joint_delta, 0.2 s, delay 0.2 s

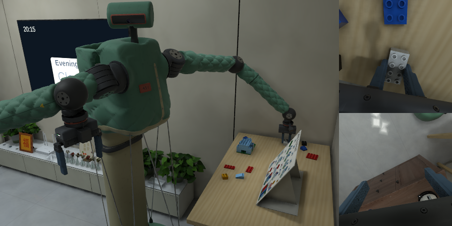R joints -55 76 73 129 95 -109 27, 440 -593 538, 0 0 -100, 0 100 0, 110. L joints 55 79 -101 64 107 -47 90, 523 932 18, 0 0 -100, -93 -36 0, 31. Torso joints 849. Base. Camera 1145 -990 970, -62 70 -35, 76 65 -4

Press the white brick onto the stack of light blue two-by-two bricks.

R500498501501500499499500 L515587518643419487370490 B500500500
